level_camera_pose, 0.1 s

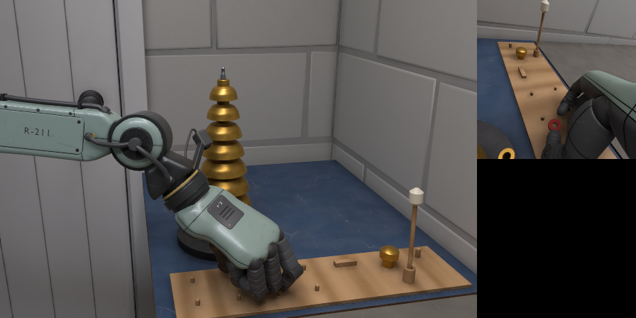R 30 396 627, 17 95 26, 83 0 -56, 16, tips 22 32 129, 23 81 130, 8 53 89, -13 49 80. Base. Camera 400, 0 32 95, 100 0 0
R507599407517595526583500444016t500500500i500500500m500500500r500500500 B500500500

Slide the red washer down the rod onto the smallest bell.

R507599407517595526583500444014t500502500i500499500
